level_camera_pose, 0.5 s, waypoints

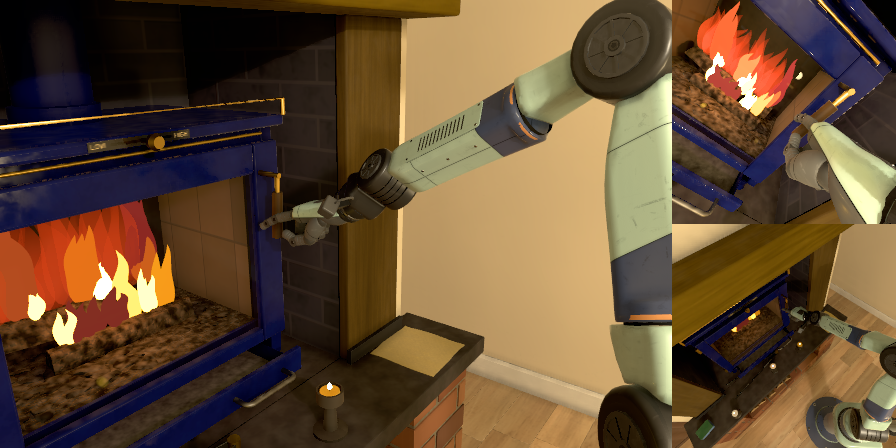R -66 351 927, -24 95 20, -75 -31 59, 0, tips 26 84 87, 26 139 101, 5 40 64, -9 37 58, -21 38 55. Camera 1332, 0 30 95, 100 1 0
R483588482476595520425469559000t500500500i500500500m500500500r500500500l500500500

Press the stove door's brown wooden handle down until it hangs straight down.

R486589485476595519426469560000t501500500i494509488r499500501
